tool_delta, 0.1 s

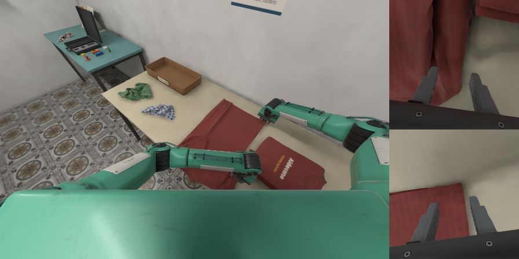R 487 707 569, 25 93 28, 75 0 -66, 45. L 221 707 183, -1 100 0, 75 1 -66, 46. Base. Head 0 55. Camera 1560, 0 82 57, 100 0 0

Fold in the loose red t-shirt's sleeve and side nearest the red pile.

R500500520500500500500 L501499522500500500500 B500500500
